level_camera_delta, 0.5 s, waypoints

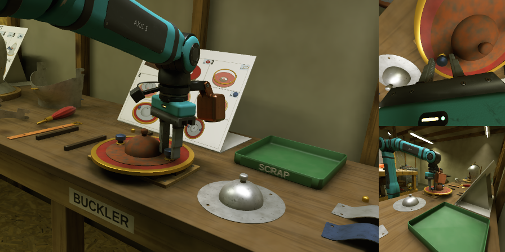R -24 284 767, -1 100 0, -61 -1 79, 35. Camera 342, 2 28 96, 100 -7 0

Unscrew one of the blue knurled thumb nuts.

R500500500500648500500
